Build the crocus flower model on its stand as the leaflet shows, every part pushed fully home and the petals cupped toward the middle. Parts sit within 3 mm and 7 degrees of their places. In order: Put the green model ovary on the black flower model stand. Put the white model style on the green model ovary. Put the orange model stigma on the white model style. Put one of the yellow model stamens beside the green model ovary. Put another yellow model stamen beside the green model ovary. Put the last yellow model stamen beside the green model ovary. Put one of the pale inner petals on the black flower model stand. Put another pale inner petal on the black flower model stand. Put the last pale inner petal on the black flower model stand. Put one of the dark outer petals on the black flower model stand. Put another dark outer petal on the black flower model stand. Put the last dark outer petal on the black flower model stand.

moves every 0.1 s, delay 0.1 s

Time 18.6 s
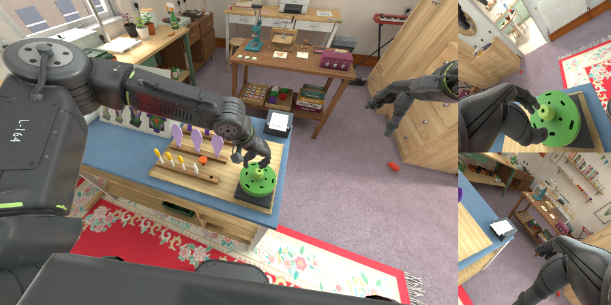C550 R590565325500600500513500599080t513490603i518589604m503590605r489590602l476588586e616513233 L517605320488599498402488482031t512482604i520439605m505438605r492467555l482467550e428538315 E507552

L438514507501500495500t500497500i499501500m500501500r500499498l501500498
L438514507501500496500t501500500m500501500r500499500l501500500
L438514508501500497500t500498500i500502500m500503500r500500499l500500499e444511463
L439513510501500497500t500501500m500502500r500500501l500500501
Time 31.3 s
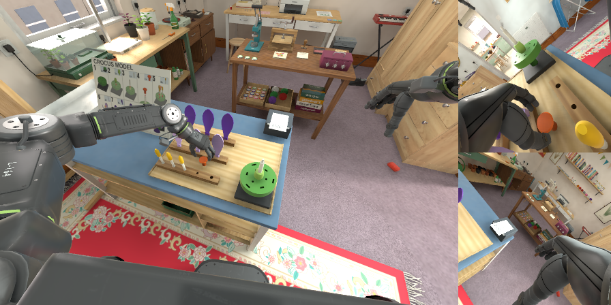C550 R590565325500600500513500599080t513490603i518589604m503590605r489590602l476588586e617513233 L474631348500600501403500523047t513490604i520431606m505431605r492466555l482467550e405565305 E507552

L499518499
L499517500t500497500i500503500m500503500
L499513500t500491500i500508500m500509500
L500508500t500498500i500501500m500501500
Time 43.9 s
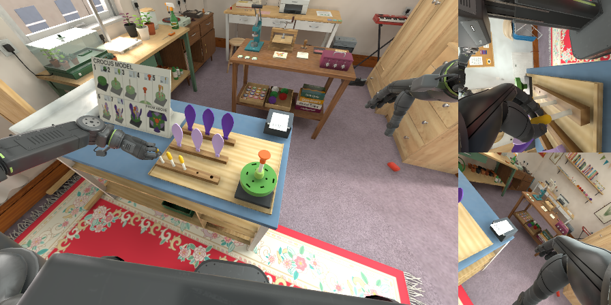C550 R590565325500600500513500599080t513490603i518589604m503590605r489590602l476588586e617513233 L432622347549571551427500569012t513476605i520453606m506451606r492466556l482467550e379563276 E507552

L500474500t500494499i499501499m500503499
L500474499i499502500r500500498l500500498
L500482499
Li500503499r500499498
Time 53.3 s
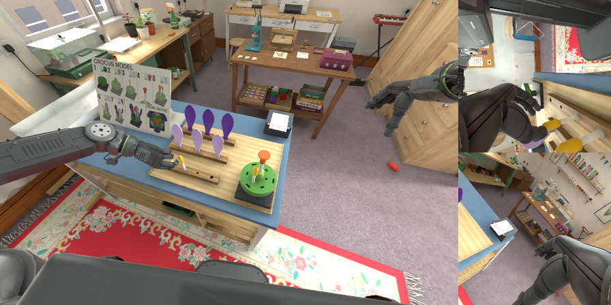C550 R590565325500600500513500599080t513490603i518589604m503590605r489590602l476588586e617513233 L451615333549571552427500569026t512480605i520442606m505441606r492466556l482467550e376560270 E507552

L510515510
L513519513e509503521
L512518513t501496500i500504500m500504500
L508513509t501493500i500506500m500506500
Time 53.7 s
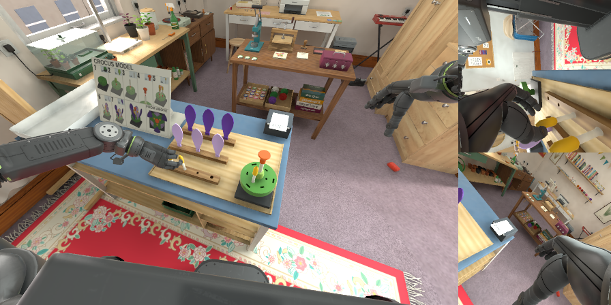C550 R590565325500600500513500599080t513490603i518589604m503590605r489590602l476588586e617513233 L454619336549571551427500569026t512480605i520442606m505441606r492466556l482467550e378562275 E507552

L505508504i500506500m500506500
Lt500494499i500506499m500507499
Lt500494499i500506499m500507499
L500501500t500497500i500506500
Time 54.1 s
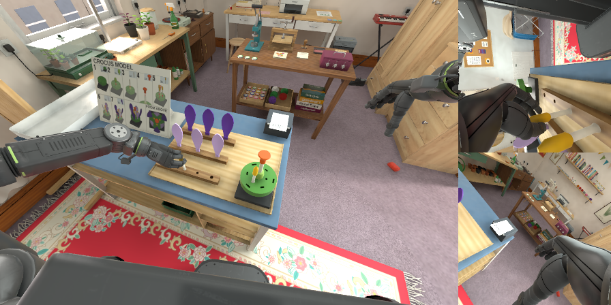C550 R590565325500600500513500599080t513490603i518589604m503590605r489590602l476588586e617513233 L456622338549571551427500569013t513473605i520448606m505448606r492466556l482467550e380562278 E507552

Lt500497499i500501500m500501499
Lt500496499r500500498l500500499
L500499499l500500498
L500490499r500500497
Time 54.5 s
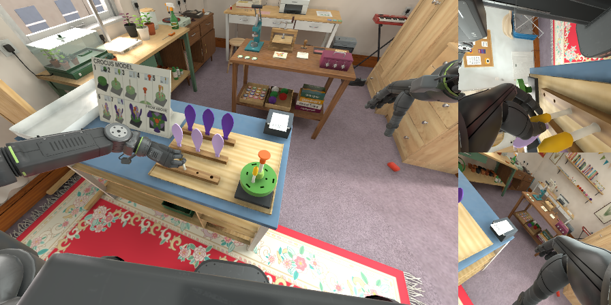C550 R590565325500600500513500599080t513490603i518589604m503590605r489590602l476588586e617513233 L456622339549571552427500569011t513474605i520450606m505450606r492466556l482467550e380562279 E507552

L500480499m500502499l500500498
L500474499
L499475499
L500482499t501495498i499503499m500503499r500500499
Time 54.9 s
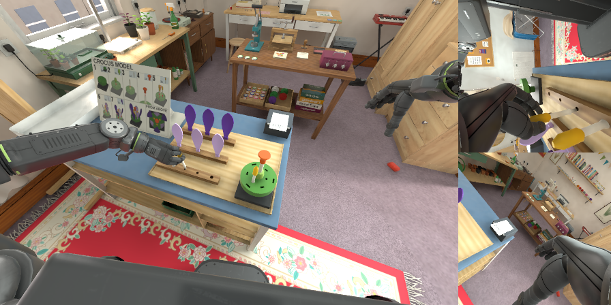C550 R590565325500600500513500599080t513490603i518589604m503590605r489590602l476588586e617513233 L456618338549571552427500569011t513473605i520449606m505449605r492466553l482467548e379561277 E507552

hold
hold
hold
hold
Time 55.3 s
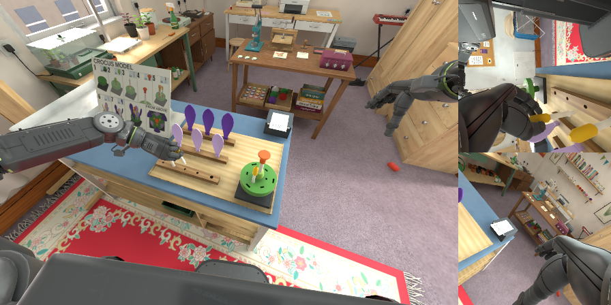C550 R590565325500600500513500599080t513490603i518589604m503590605r489590602l476588586e617513233 L456612338549571552427500569010t513472604i520449605m505449605r492466552l482467547e379560276 E507552

L499488496500499500500
L501475493500496500500
L515465490499491501500
L533464489499486501500
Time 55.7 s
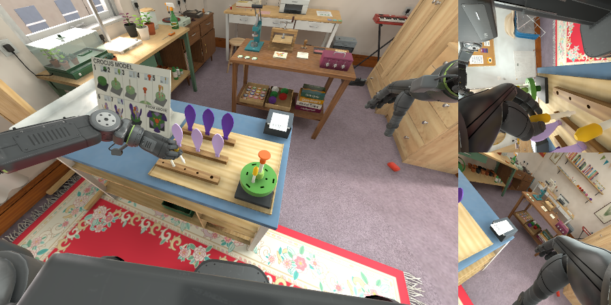C550 R590565325500600500513500599080t513490603i518589604m503590605r489590602l476588586e617513233 L456608337548571552426500567010t513472604i520450605m505449605r492466552l482467547e378559274 E507552

L550471490499482501500e505488513
L560480493499480501500e513486526
L565486494499480500500e522482540
L567489495499480499500e531480549
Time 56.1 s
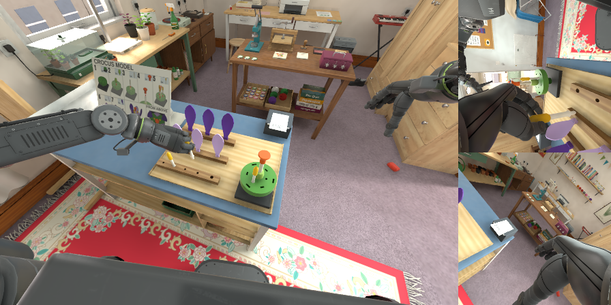C550 R590565325500600500513500599080t513490603i518589604m503590605r489590602l476588586e617513234 L470598335534573559414499551010t513472604i520450605m505450605r492466552l482467547e379556277 E507552

L567490495499480499500
L567489496499480499500t500496499m500502500
L568487498499479499500
L568486499499478498500
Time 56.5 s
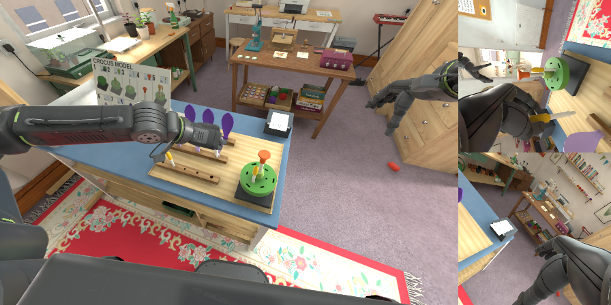C550 R590565325500600500513500599080t513490603i518589604m503590605r489590602l476588586e617513233 L493593333518575564404499529010t513472604i520450605m505449605r492466552l482467547e392550295 E507552

L567485500500478498500
L566485499500478498500
L564487494499477499500e587489533
L562491487499477499500e591478522
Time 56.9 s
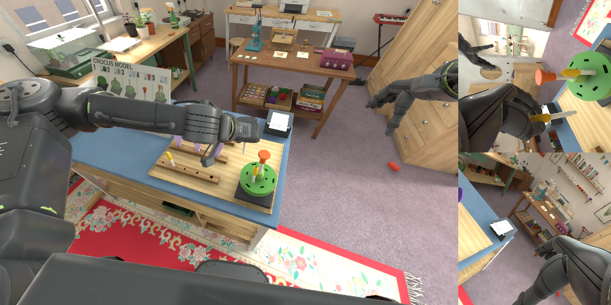C550 R590565325500600500513500599080t513490603i518589604m503590605r489590602l476588586e616513233 L516588333502576565400500503011t513473604i520450605m505449606r492466552l482467547e418551313 E507552

L554501475499478499500e588469511
L543512465499479500500e583464500
L523523463499480500500e567464493
L504532468499483499500e550464488
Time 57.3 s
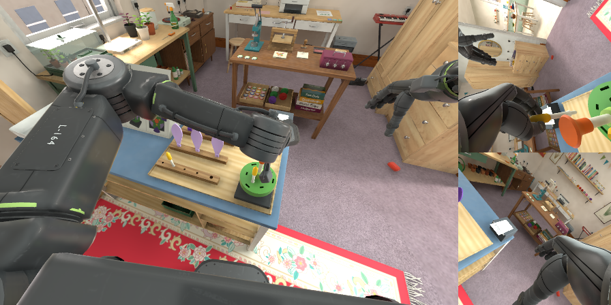C550 R590565325500600500513500599080t513490603i518589604m503590605r489590602l476588586e616513233 L533587328487577562402501479011t513473604i520450605m505449606r492466552l482467547e448543318 E507552

L488532479500487499500e529471489
L481527489500490499500e514478492
L484517495
hold
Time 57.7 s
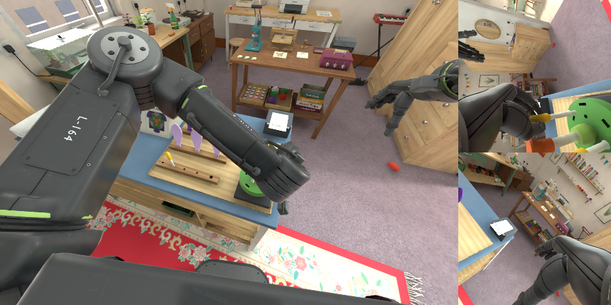C550 R589565325500600500513500599080t513490603i518589604m503590605r489590602l476588586e616513233 L533598317475578558409501459011t513473604i520450605m505449606r492466552l482467547e462534315 E507552

L497503499
hold
hold
hold
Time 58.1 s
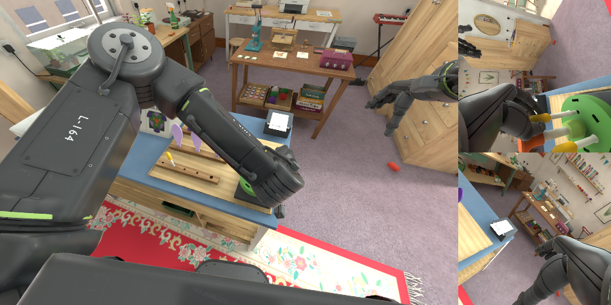C550 R590565325500600500513500599080t513490603i518589604m503590605r489590602l476588586e616513233 L532600317474578557410501457011t513473604i520450605m505449606r492466552l482467547e462534315 E507552

hold
L498501499
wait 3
L499502500e500491497
L499503500e501488496
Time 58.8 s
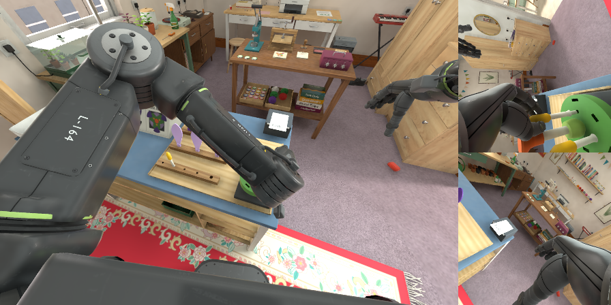C550 R590565325500600500513500599080t513490603i518589604m503590605r489590602l476588586e616513233 L532600317474578557410501457011t513473604i520450605m505449606r492466552l482467547e462534315 E507552

L499504500e503486495
L499504500e503486495
L499504500e503486495
L499504499e503487495
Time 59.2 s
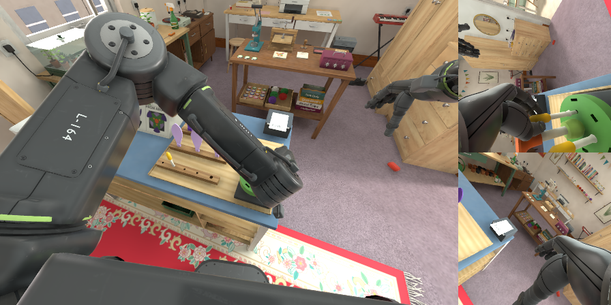C550 R590565325500600500513500599080t513490603i518589604m503590605r489590602l476588586e616513233 L532601317474578557410501457011t513473604i520450605m505449606r492466552l482467547e464531314 E507552

L498505499
L498505499
L499504499
hold
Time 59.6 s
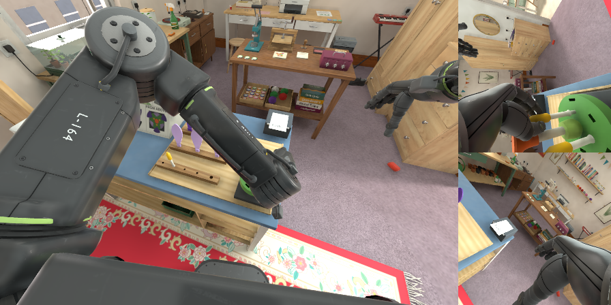C550 R590565325500600500513500599080t513490603i518589604m503590605r489590602l476588586e616513233 L531603317474578557410501457011t513473604i520450605m505449606r492466552l482467547e465530313 E507552

hold
hold
L499504498
L499508498501500501500e499506502
L499511497502500501500e501510503
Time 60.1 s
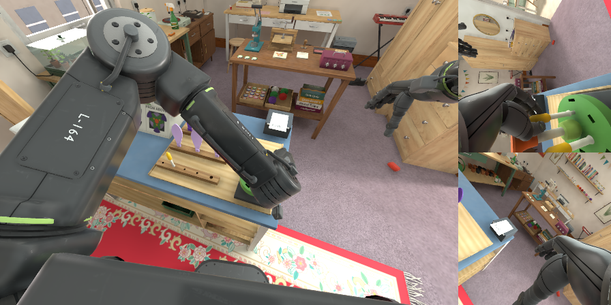C550 R590565325500600500513500599080t513490603i518589604m503590605r489590602l476588586e616513233 L532603317474578557410501457011t513473604i520450605m505449606r492466552l482467547e466530313 E507552

L499511497e502511502
L499507498502500500500e500505501
L499504499
hold
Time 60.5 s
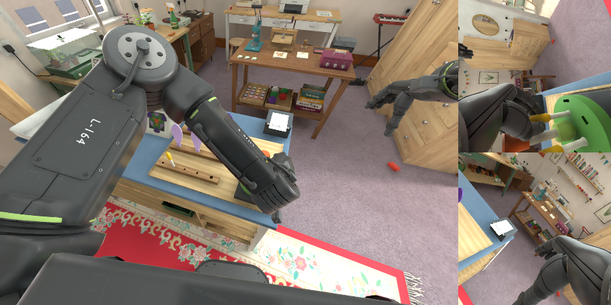C550 R590565325500600500513500599080t513490603i518589604m503590605r489590602l476588586e616513233 L532606317473577558410501457010t513473604i520450605m505449606r492466552l482467547e467535314 E507552

hold
Lt500497500i500501500m500502499
L499501499t500499500m500501500
L499500499t500501500i500499500m500499500
Lm500498500
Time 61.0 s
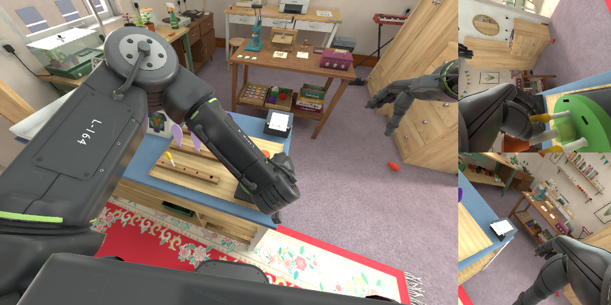C550 R590565325500600500513500599080t513490603i518589604m503590605r489590602l476588586e616513233 L532606317473576559410501457011t513473605i520449606m505449606r492466552l482467547e467535314 E507552

Lt500502500i500497500m500498500
L500500498t500503500i500497500m500497500
L503499490t500503500i500496500m500496500e510486493
L507495482t500501500i500498500m500497500r500500502l500500501e519476487
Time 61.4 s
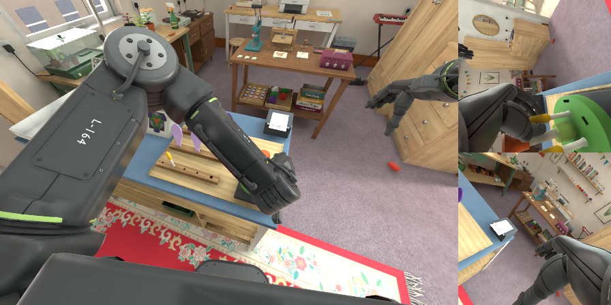C550 R590565325500600500513500599080t513490603i518589604m503590605r489590602l476588586e616513233 L532606316473576559410501457015t513475604i520447605m505447606r492466552l482467547e467535314 E507552

L507485477t500504500i500496500m500495500e518467483
L504473477499499500500e508463483
L494459482497498498500i500497500r500500502l501500502e486460487
L483451490494495497500e468454487
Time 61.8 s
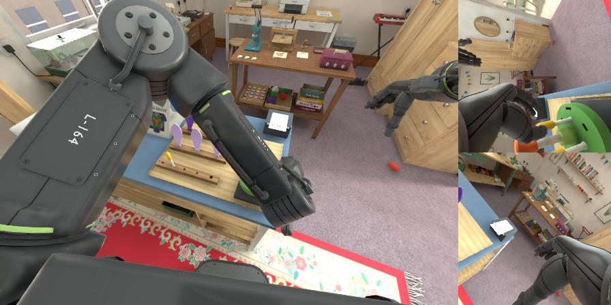C550 R589565325500600500513500599080t513490603i518589604m503590605r489590602l476588586e616513233 L534599309473577558410501457025t512479604i520442605m505441606r492466554l482467548e472527310 E507552

L468457500490492495500e451449484
L458469509486490493500l500500501e437457485
L451484516485488491500e427477493
L449496522484487489500e421498500
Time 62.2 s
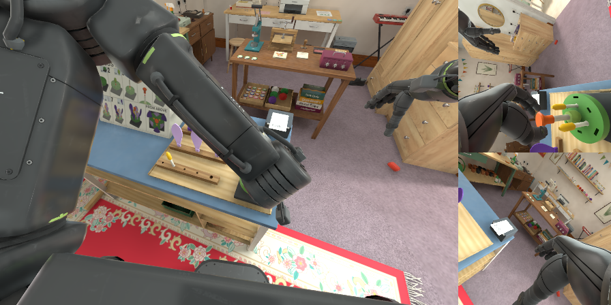C550 R589565325500600500513500599080t513490603i518589604m503590605r489590602l476588586e616513233 L523586309474585546414501449026t512480604i520442605m505441606r492466555l482467550e459512306 E507552

L446504526484487489500e417511500
L444508528485487488500e414524497
L442510529486488488500e413530489
L441511529487488488500
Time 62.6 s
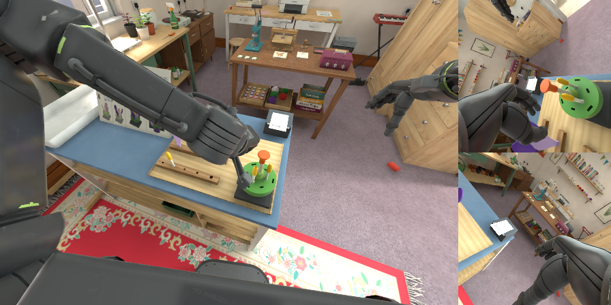C550 R590565325500600500513500599080t513490603i518589604m503590605r489590602l476588586e616513233 L507586317480594527422501437026t512480604i520441605m505441606r492466555l482467550e431515306 E507552

L441512529488489489500
L441514529489489489500
L441515529490490490500
L440517527491491490500e449528460
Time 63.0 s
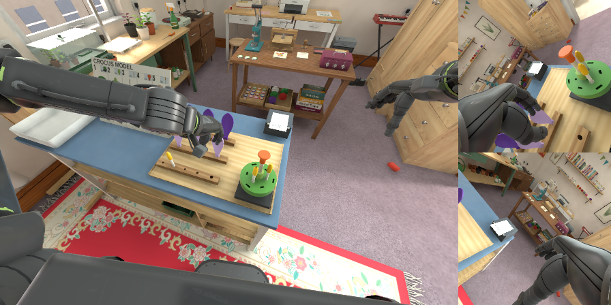C550 R590565325500600500513500599080t513490603i518589604m503590605r489590602l476588586e617513233 L485591329493599508433501426026t512480604i520441605m505441606r492466555l482467550e403528299 E507552

L440518525493492491500e458525460
L440519522494492492500e462530460
L440521519495493493500
L440524517495494493500
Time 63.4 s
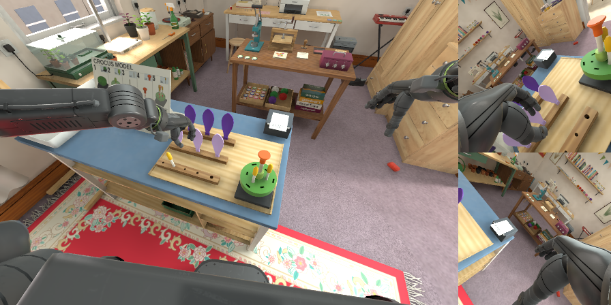C550 R590565325500600500513500599080t513490603i518589604m503590605r489590602l476588586e617513233 L464597338504600498441501419026t512480604i520441605m505441606r492466555l482467550e385540285 E507552

L443529515494493492500
L448533512493492490500
L463531508494492490500
L478526504495493491500
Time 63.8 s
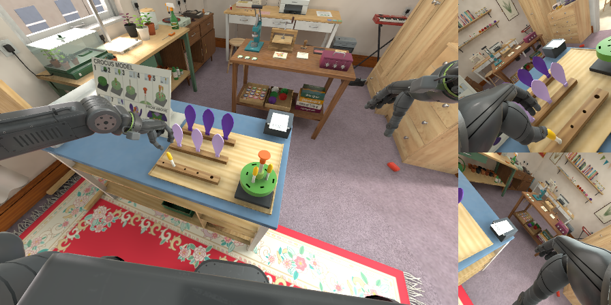C550 R590565325500600500513500599080t513490603i518589604m503590605r489590602l476588586e617513233 L445607343516598490448500415026t512480604i520441605m505441606r492466555l482467550e378550274 E507552

L491516501497495495500
hold
hold
hold
